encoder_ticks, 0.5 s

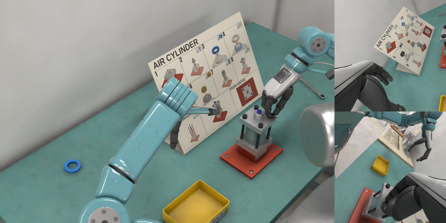R joints 120 48 -81 103 120 -73 -29, 495 -131 171, 1 0 -100, 6 100 0, 1, tips 15 36 123, 17 59 125, 7 45 63. L joints 128 52 -76 113 88 -87 47, 525 191 231, 0 0 -100, -96 27 0, 63, tips 15 -8 125, 21 -86 126, 4 -86 126. Torso joints 152. Base. Camera -159 617 1005, 64 -40 -66, -52 -85 0
3412,2596,1123,3224,3419,1216,1716,1,15,36,123,17,59,125,7,45,63,3505,2638,1181,3339,3044,1055,2588,63,15,-8,125,21,-86,126,4,-86,126,152,0,0,2048

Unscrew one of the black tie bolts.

3369,2443,1158,2992,3557,936,1244,0,14,37,123,17,58,125,7,45,63,3507,2637,1182,3337,3046,1052,2588,64,15,-7,125,21,-86,126,4,-85,125,150,0,0,2048
